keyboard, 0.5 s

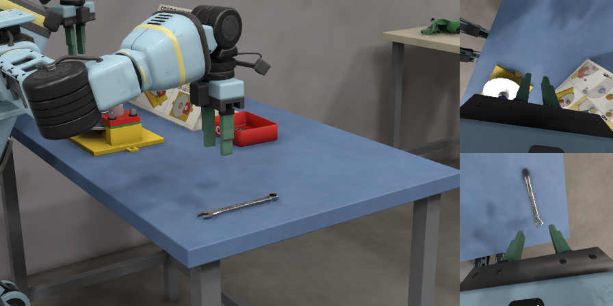R -29 401 1286, 0 100 0, 51 0 -86, 50. L -408 351 1976, 0 100 1, 56 -1 83, 22. Base. Camera 533, -1 31 95, 100 2 0

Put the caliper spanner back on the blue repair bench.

R> a2 s1
